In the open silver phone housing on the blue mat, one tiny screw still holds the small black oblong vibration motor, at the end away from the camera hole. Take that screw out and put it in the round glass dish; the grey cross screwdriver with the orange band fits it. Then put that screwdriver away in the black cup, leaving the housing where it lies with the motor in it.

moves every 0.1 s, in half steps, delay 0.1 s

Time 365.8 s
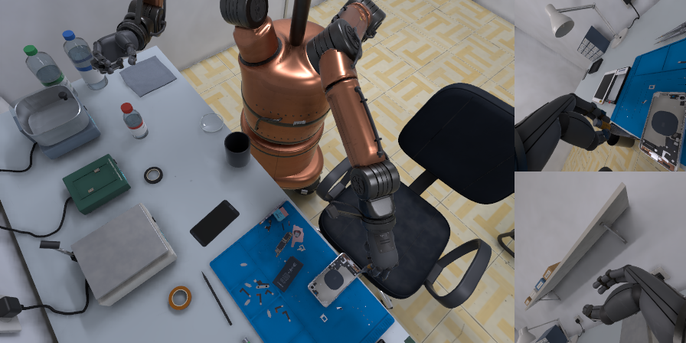C562 R438601362549484414413487453030t513518605i520560605m505560605r491534555e464563462 L571668280511598485474517595005t507470602i518453605m505451606r492474562e545611385

L500500500500472500500
L500502500500482500500
hold
hold
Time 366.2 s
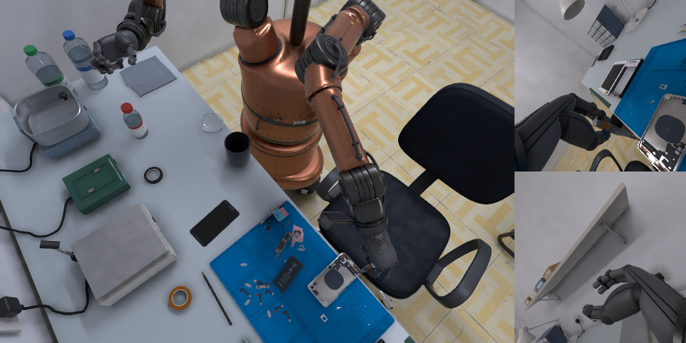C562 R438601362549485414413487453030t513518605i520560605m505560605r491534555e464563462 L571668280514598486457518588005t507470602i518453605m505451606r492474562e541619384

hold
hold
L500498500
L500496500
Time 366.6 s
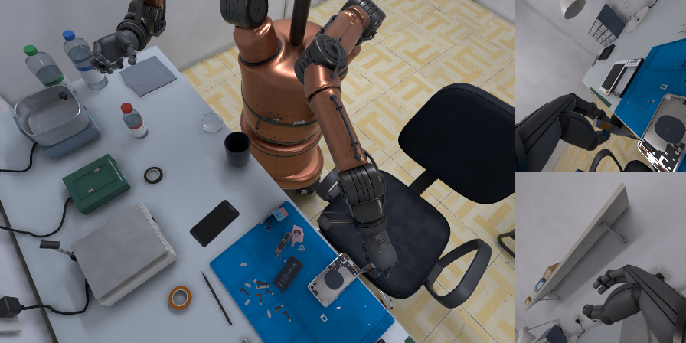C562 R438601362549484414413487453030t513518605i520560605m505560605r491534555e464563462 L571668280514598486457518588005t507470602i518453605m505451606r492474562e541619385

L500494500
L500492500
L500488500
L502488500
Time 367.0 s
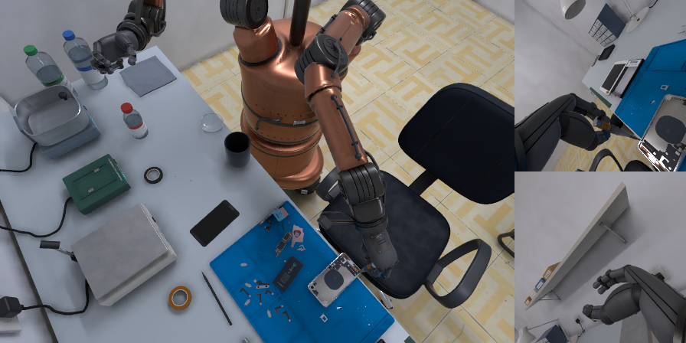C562 R438601362549484414413487453030t513518605i520560605m505560605r491534555e464563462 L570667280514598486457518588006t507470602i518453605m505451606r492474562e541619385

hold
hold
hold
hold
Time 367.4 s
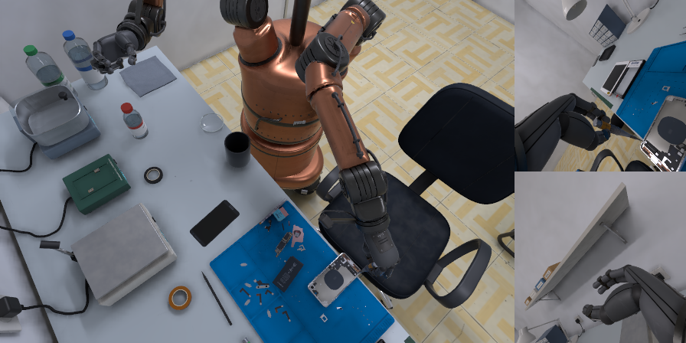C562 R438601362549484414413487453030t513518605i520560605m505560605r491534555e464563462 L571666280514598486457518588006t507470602i518453605m505451606r492474562e541618385

L498504498
L497508497
L498508498
L500506500
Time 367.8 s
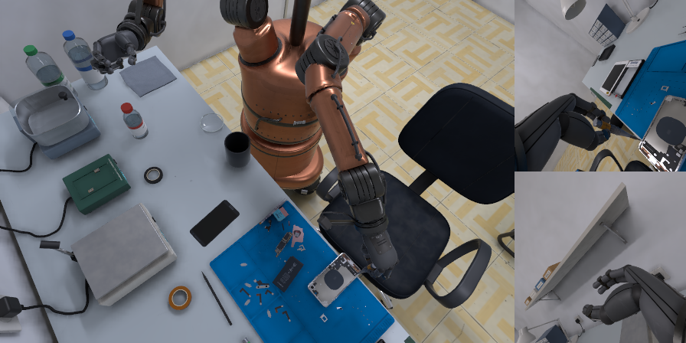C562 R438601362549484414413487453030t513518605i520560605m505560605r491534555e464563462 L570667279514598486457518588006t507470602i518453605m505451606r492474562e542619384

L500504500500498500500
L500500500
L500498500500500500500
hold
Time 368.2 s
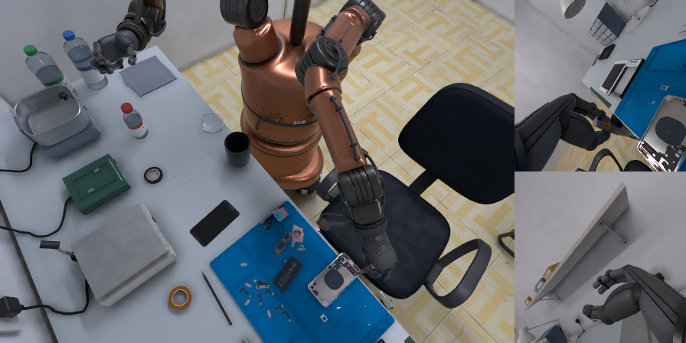C562 R438601362549484414413487453030t513518605i520560605m505560605r491534555e464563462 L570668279514598487456518588006t507470602i518453605m505451606r492474562e542620384

hold
L500502500
L498504500
L498504500
L500502502
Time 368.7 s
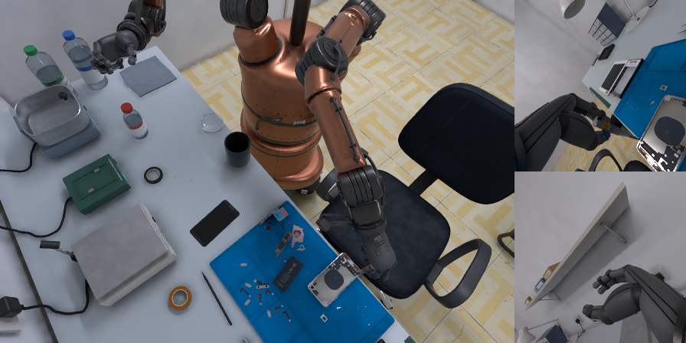C562 R438601362549484414413487453030t513518605i520560605m505560605r491534555e464563462 L570669279514598487456518588006t507470602i518453605m505451606r492474562e542620384

L502502502
hold
hold
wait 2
L498498500
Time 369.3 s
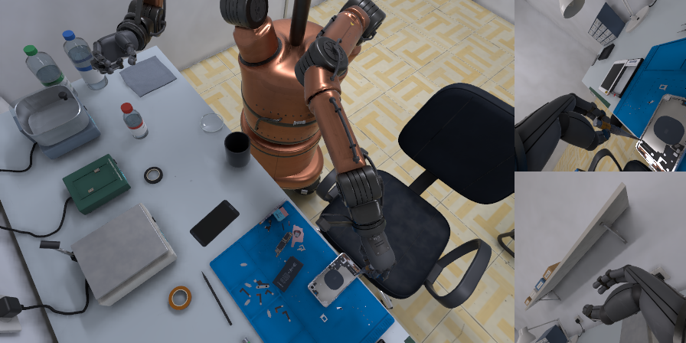C562 R438601362549484414413487453030t513518605i520560605m505560605r491534555e464563462 L570669279514598487456518588006t507470602i518453605m505451606r492474562e541620384

L496498499
hold
L500500502
hold
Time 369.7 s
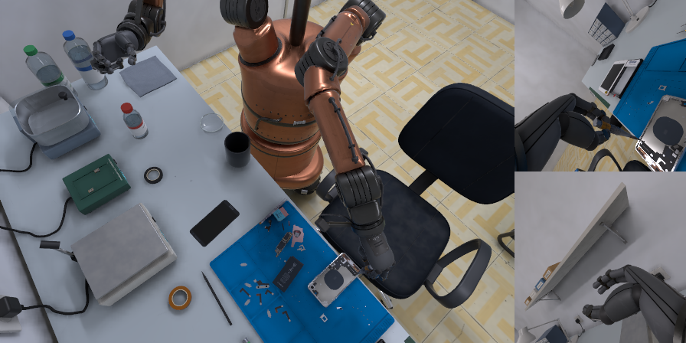C562 R438601362549484414413487453030t513518605i520560605m505560605r491534555e464563462 L570669279514598487456518588006t507470602i518453605m505451606r492474562e541621384

hold
hold
L500498500
L500496500
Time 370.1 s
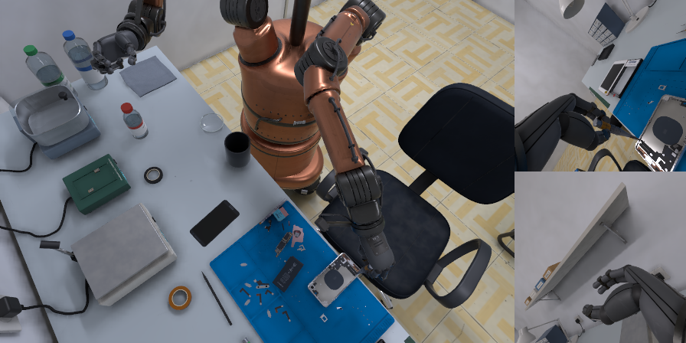C562 R438601362549484414413487453030t513518605i520560605m505560605r491534555e464563462 L570669279514598487456518588006t507470602i518453605m505451606r492474562e541620384

L500494500
L500492500
L500490500
L498490500
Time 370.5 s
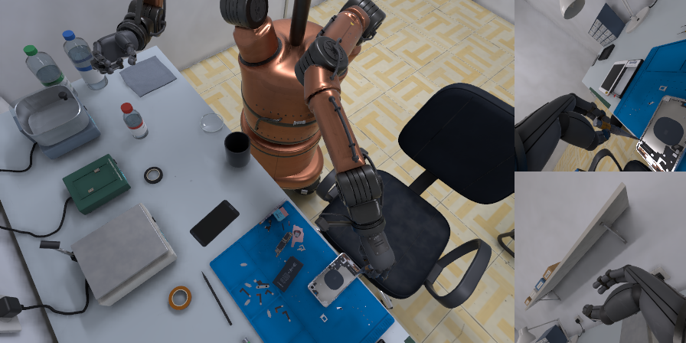C562 R438601362549484414413487453030t513518605i520560605m505560605r491534555e464563462 L569668279514598487456518588006t507470602i518453605m505451606r492474562e541620384

L498490500
L498490500
hold
hold
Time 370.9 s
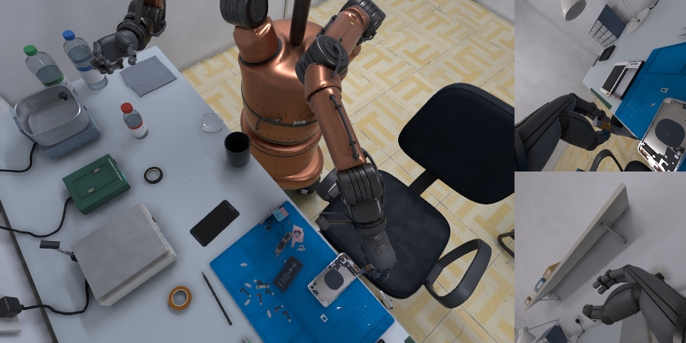C562 R438601362549484414413487453030t513518605i520560605m505560605r491534555e464563462 L569666279514598487456518588006t507470602i518453605m505451606r492474562e542619384

hold
L502504502
L503508505
L503508505
L502506502
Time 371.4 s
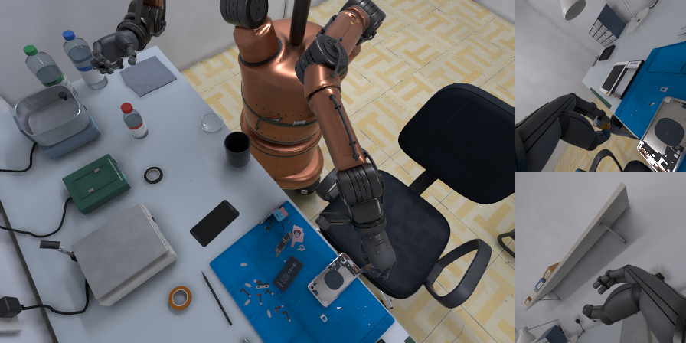C562 R438601362549484414413487453030t513518605i520560605m505560605r491534555e464563462 L569667279514598487456518588006t507470602i518453605m505451606r492474562e541619384

hold
hold
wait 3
L500502500
L500504500
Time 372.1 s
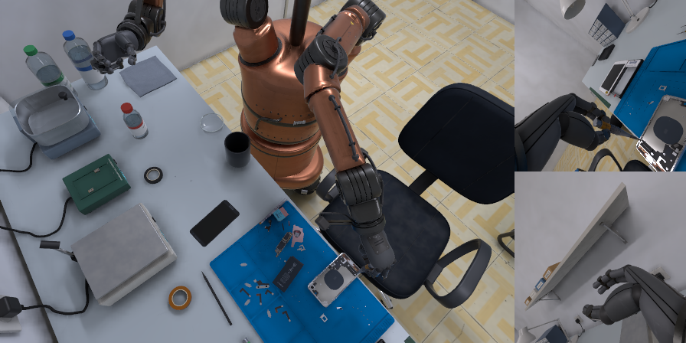C562 R438601362549484414413487453030t513518605i520560605m505560605r491534555e464563462 L569668280514598487456518588006t507470602i518453605m505451606r492474562e541619385

L502506500
L502504500
hold
hold
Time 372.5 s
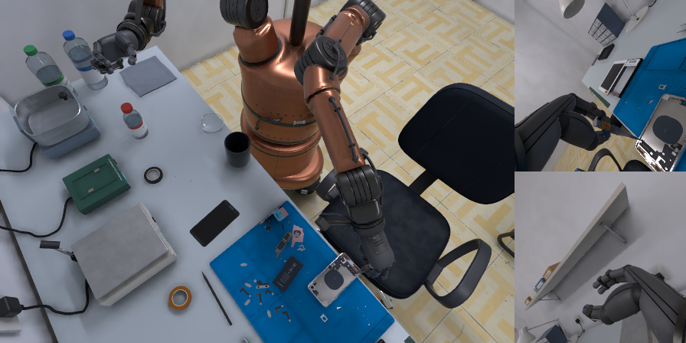C562 R438601362549484414413487453030t513518605i520560605m505560605r491534555e464563462 L570669280514598487456518588006t507470602i518453605m505451606r492474562e541620384

L500500502
hold
hold
hold
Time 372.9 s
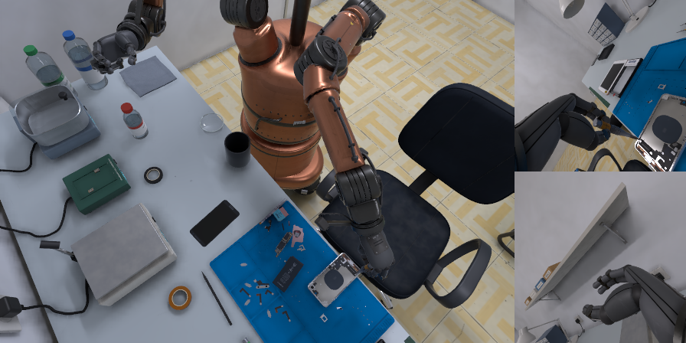C562 R438601362549484414413487453030t513518605i520560605m505560605r491534555e464563462 L570669280514598487456518588006t507470602i518453605m505451606r492474562e541620384

L500498500
hold
L500496500
L500494500
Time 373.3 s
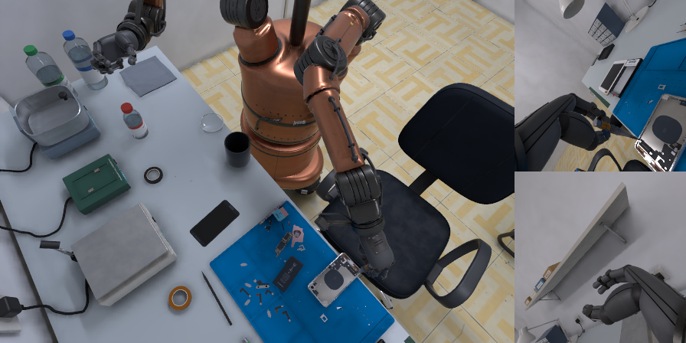C562 R438601362549484414413487453030t513518605i520560605m505560605r491534555e464563462 L570669280514598487456518588006t507470602i518453605m505451606r492474562e541620384

L500494500
L498494500
hold
hold
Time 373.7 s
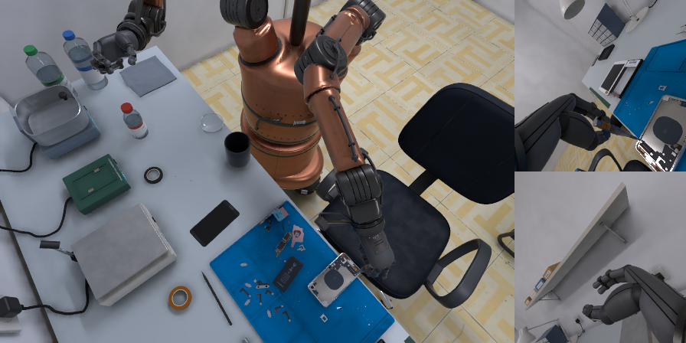C562 R438601362549484414413487453030t513518605i520560605m505560605r491534555e464563462 L569668280514598487456518588006t507470602i518453605m505451606r492474562e541620384

L502498500
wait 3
L500500502
hold
L498502502
L500504502
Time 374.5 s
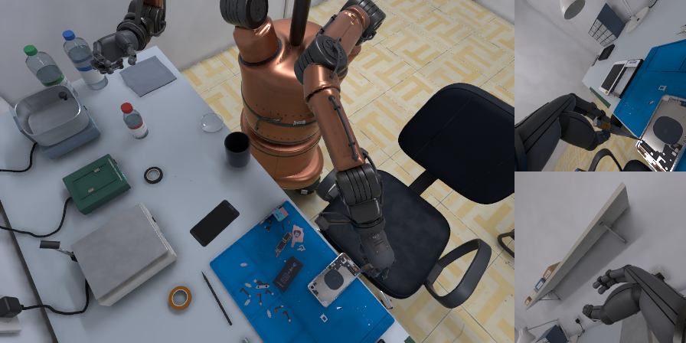C562 R438601362549484414413487453030t513518605i520560605m505560605r491534555e464563462 L569668280514598487456518588006t507470602i518453605m505451606r492474562e541619385

L500504502
L500504500
hold
hold
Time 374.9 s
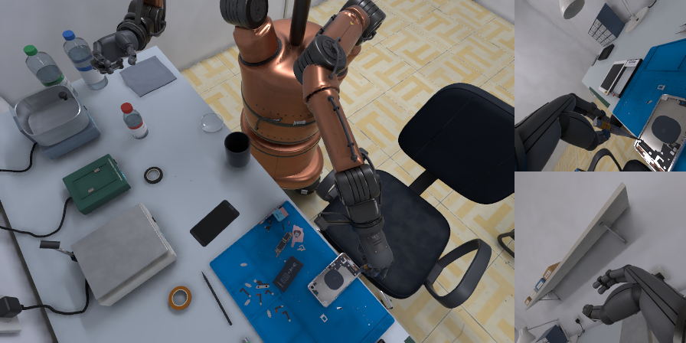C562 R438601362549484414413487453030t513518605i520560605m505560605r491534555e464563462 L569669280514598486456518588006t507470602i518453605m505451606r492474562e541620385

hold
hold
hold
hold
L500498500
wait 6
L500498498
hold
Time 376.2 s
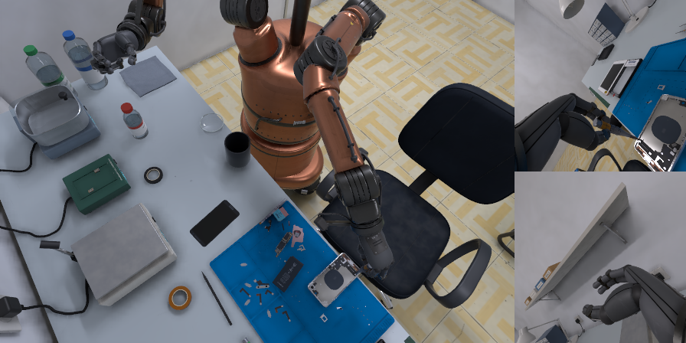C562 R438601362549484414413487453030t513518605i520560605m505560605r491534555e464563462 L569669280514598487456518588006t507470602i518453605m505451606r492474562e541620385

L500498500
L500496500
hold
L500496500
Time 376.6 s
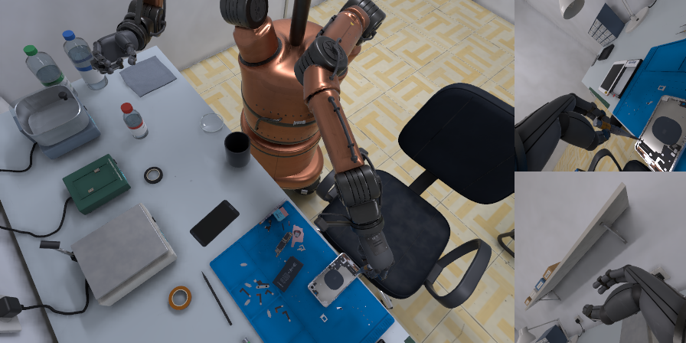C562 R438601362549484414413487453030t513518605i520560605m505560605r491534555e464563462 L569669279514598487456518588006t507470602i518453605m505451606r492474562e541620384

L500496500
hold
hold
hold
L499494504498506500500
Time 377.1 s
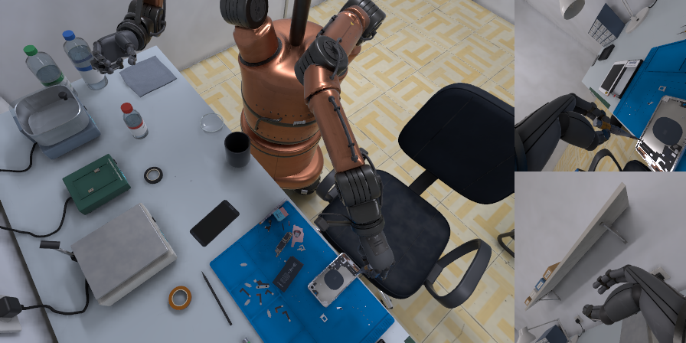C562 R438601362549484414413487453030t513518605i520560605m505560605r491534555e464563462 L569668279514598487456518588006t507470602i518453605m505451606r492474562e541620384

L497490505496512499500
L494484507494514499500e491474514
L492482506494514499500e491476514
L485480505494516499500
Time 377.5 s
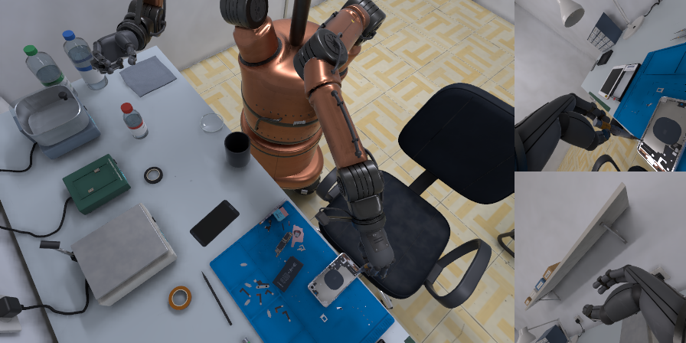C562 R438601362549484414413487453030t513518605i520560605m505560605r491534555e464564463 L569666280513598483463521590006t507470602i518453605m505451606r492474562e540616386

L476478505492518498500
L469474503492520498500
L462472504492520498500
L455472508492522498500
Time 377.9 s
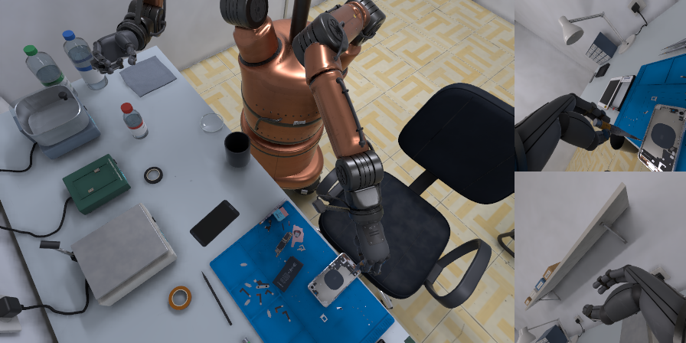C562 R438601362549484414413487453030t513518605i520560605m505560605r491534555e464564463 L564662281512596476475526593006t507470602i518453605m505451606r492474562e539609390

L450476520492522498500
L444484539492524498500
L442494557490526498500
L440498566490526498500
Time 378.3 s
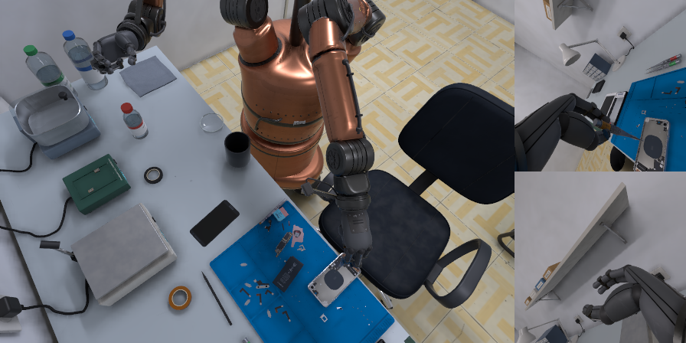C562 R438601362549484414413487453030t513518605i520560605m505560605r491534555e464564463 L553657285509595469492532594006t507470602i518453605m505451606r492474562e541597395

L441498569493526496500
L441500569493528496500
L439500570492528498500
L439500570492528498500
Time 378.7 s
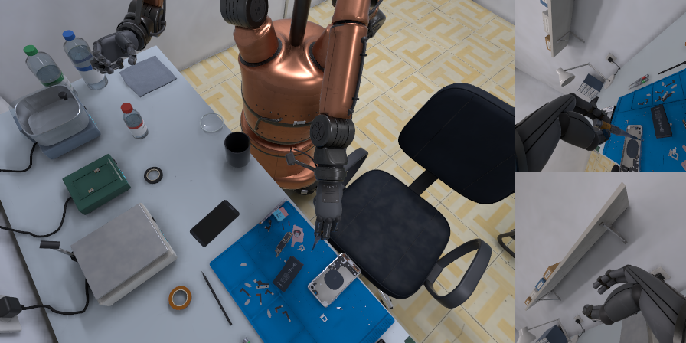C562 R438601362549484414413487453030t513518605i520560605m505560605r491534555e464564463 L539657299504592461512538592006t507470602i518453605m505451606r492474562e555581402

L439502568495526497500
L442502567495526497500
L442500567494526499500
L444500567494528499500
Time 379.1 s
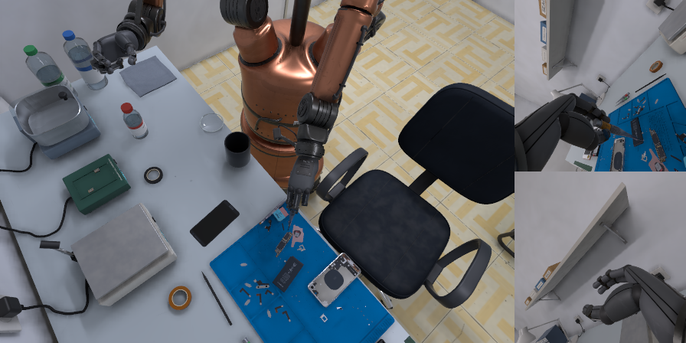C562 R437601362549484414413487453030t513518605i520560605m505560605r491534555e464564463 L526657314498590456530543585006t507470602i518453605m505451606r492474562e561575406

L444502565495528497500
L442502565495526497500
L440500564497526497500
L442500565497526495500
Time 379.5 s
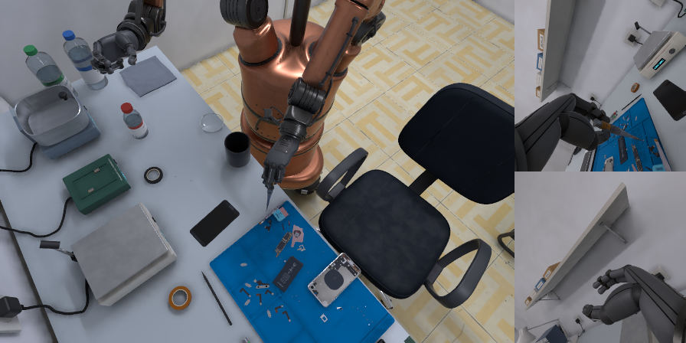C562 R438601362549484414413487453030t513518605i520560605m505560605r491534555e464564463 L513657328491588453548546575006t507470602i518453605m505451606r492474562e563572409

L443502563497526495500
L443502563497526495500
L443500563497528495500
L443498561497528495500
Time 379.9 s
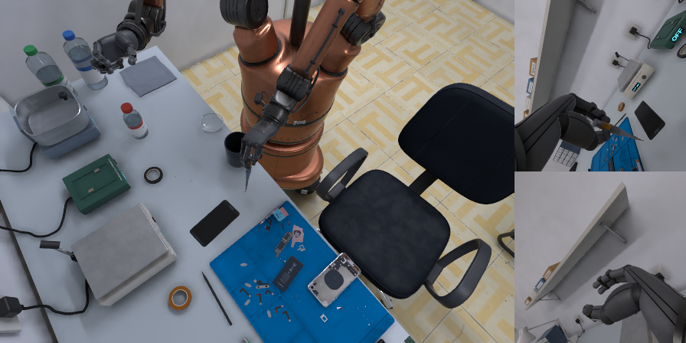C562 R438601362549484414413487453030t513518605i520560605m505560605r491534555e464564463 L500658341484587453563545563006t507470602i518453605m505451606r492474562e561571412

L443500561497526495500
L443500563499526496500
L445500563499526494500
L448500566499526494500
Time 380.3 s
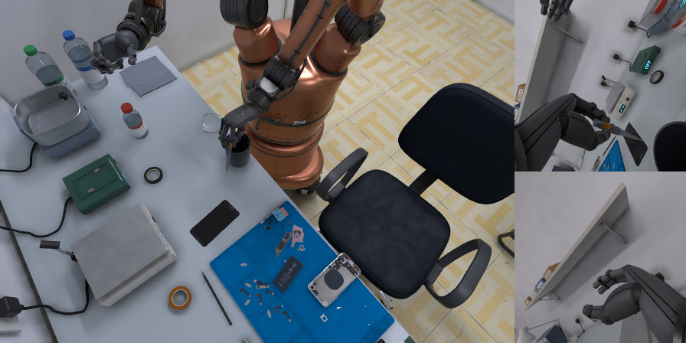C562 R438601362549484414413487453030t513518605i520560605m505560605r491534555e464564463 L487658355478587455576544548006t507470602i518453605m505451606r492474562e558570414

L453500571499528494500
L461498575499528494500
L471498575499526494500
L484500578499526494500
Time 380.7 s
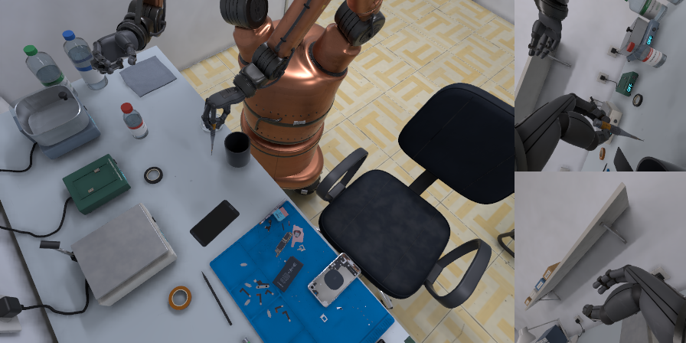C562 R438601362549484414413487453030t513518605i520560605m505560605r491534555e464564463 L477658370474588459586540531006t507470602i518453605m505451606r492474562e556570417

L494502581499526494500
L497502577498526491500
L499502569500526492500
L499502559499522494500
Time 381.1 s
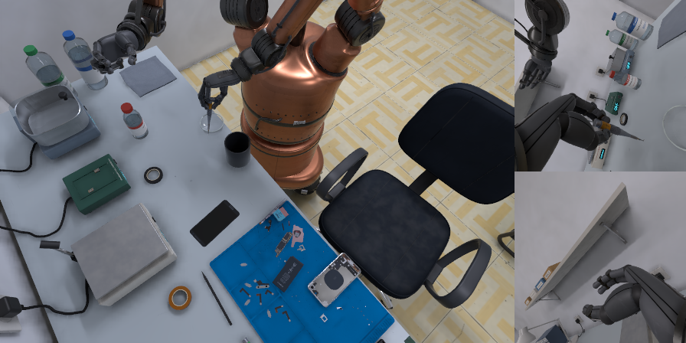C562 R438601362549484414413487453030t513518605i520560605m505560605r491534555e464564463 L474658387471589464593535513006t507470602i518453605m505451606r492474562e557567421

L501502549499520494500
L499502541499520494500
L499502533501518494500
L501504523501516494500
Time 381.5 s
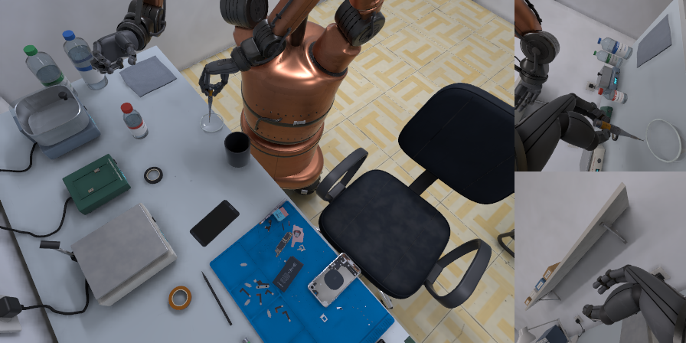C562 R438601362549484414413487453030t513518605i520560605m505560605r491534555e464564463 L474659398470590468595531498006t507470602i518453605m505451606r492474562e559566421

L500504516499516496500
L500502510499514496500
L501500506501512496500
L502500502500508498500
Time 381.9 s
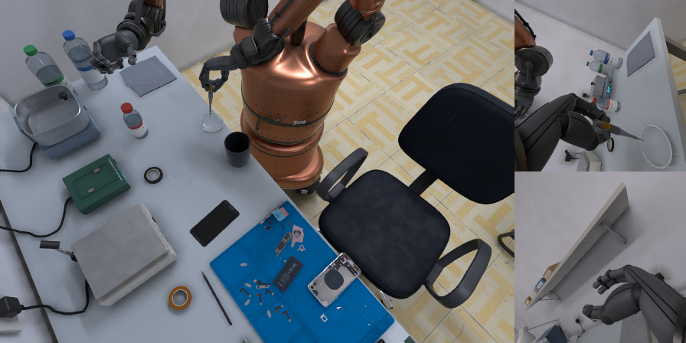C562 R438601362549484414413487453030t513518605i520560605m505560605r491534555e464564463 L474660403470591471595527487006t507470602i518453605m505451606r492474562e561567419

hold
hold
L500514502
L502528502
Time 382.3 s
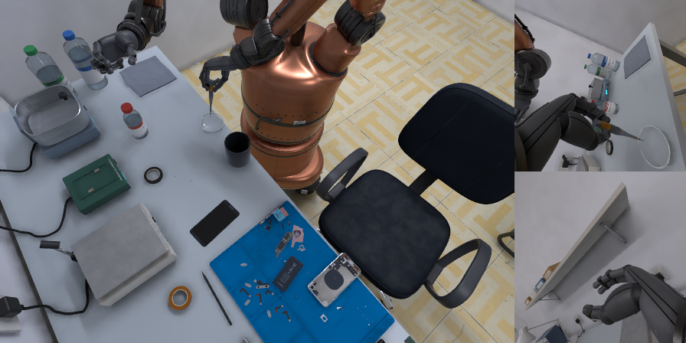C562 R438601362549484414413487453030t513518605i520560605m505560605r491534555e464564463 L474660403470591472595526483006t507470602i518453605m505451606r492474562e562568417

L502536502
L502532500
L502526500
L500516502
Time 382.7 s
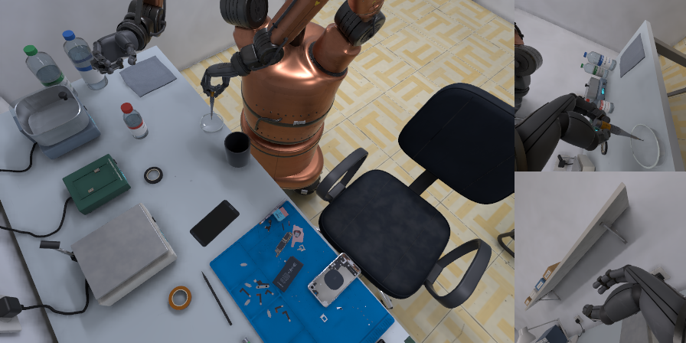C562 R438601362549484414413487453030t513518605i520560605m505560605r491534555e464564463 L474667403470591472595526484006t507470602i518453605m505451606r492474562e558570415

L500510502
L500506500
L502506500
L500504500
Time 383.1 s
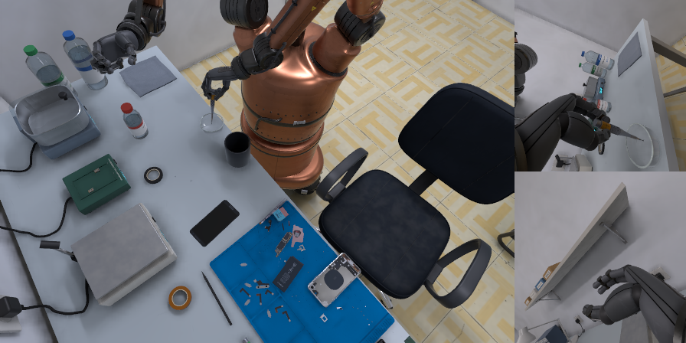C562 R438601362549484414413487453030t513518605i520560605m505560605r491534555e464564463 L474669403470591472595526483006t507470602i518453605m505451606r492474562e556572414

L500502500
hold
hold
L500502500
hold
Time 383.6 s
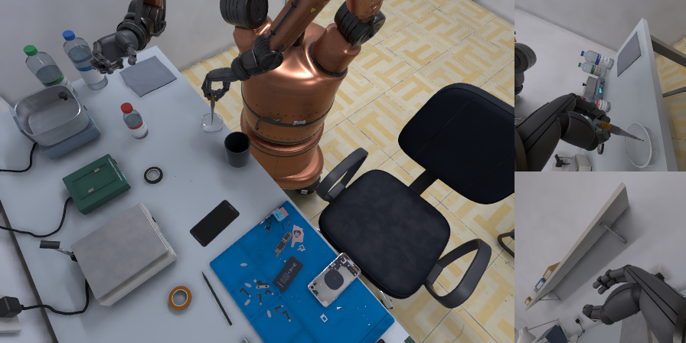C562 R438601362549484414413487453030t513518605i520560605m505560605r491534555e464564463 L474670403470591472595526484006t507470602i518453605m505451606r492474562e555572414

L500502500
hold
hold
hold
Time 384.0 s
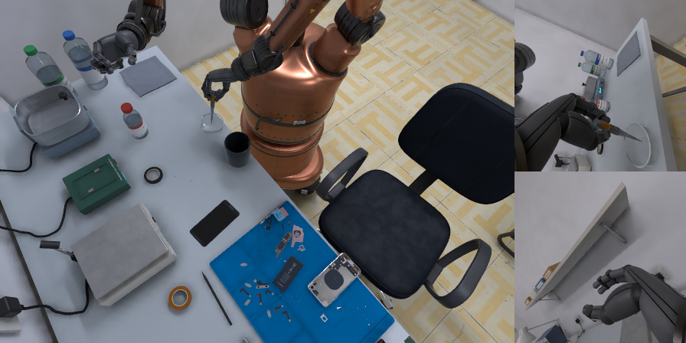C562 R438601362549484414413487453030t513518605i520560605m505560605r491534555e464564463 L474671403470591472595526484006t507470602i518453605m505451606r492474562e555572413

L502496498
L503486495
L507462489502496502500
L511438486505490503500
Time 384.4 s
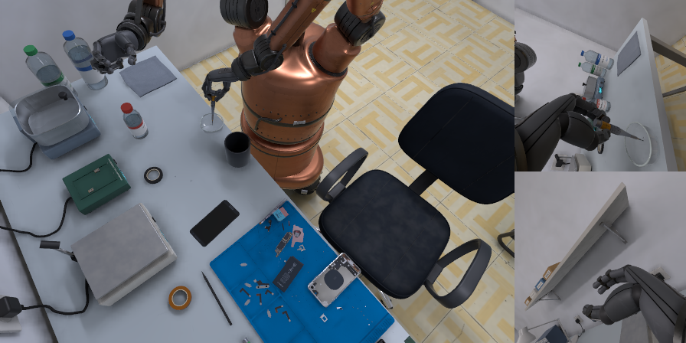C562 R438601362549484414413487453030t513518605i520560605m505560605r491534555e464564463 L474670403470591472595526484006t507470602i518453605m505451606r492474562e556572413

L513426487505488503500
L514426485505488503500
L517432481505490503500
L520440476505488503500
